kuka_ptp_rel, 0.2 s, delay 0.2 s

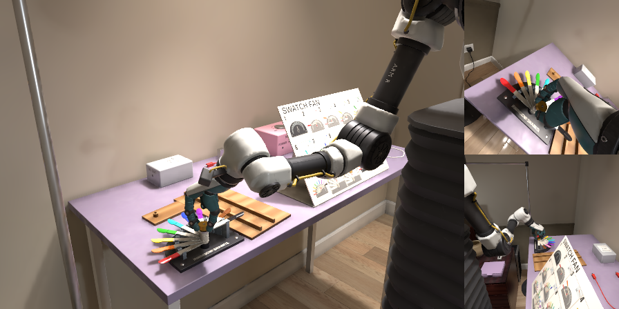R joints 13 11 83 -25 -84 73, 458 -404 67, 1 0 -100, 28 -96 0, 15, tips 12 32 124, 24 58 125, 8 66 125, -9 40 58, -21 40 53. Torso joints 444. Base. Camera 858 231 508, -57 -75 -34, -79 61 -1

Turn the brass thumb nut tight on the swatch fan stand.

PTP_REL {A1 7.15, A2 -0.45, A3 -10.34, A4 1.62, A5 -8.46, A6 17.55}
GRIP(0.2)
SET_thumb({thumb_x 2.4, thumb_y 0.5, thumb_z -0.5})
SET_index({index_x -0.1, index_y 1.1, index_z 0.5})
SET_middle({middle_x -0.2, middle_y -1.7, middle_z -1.4})
SET_base({forward 0.3, left 0.0, turn_left 0.00})
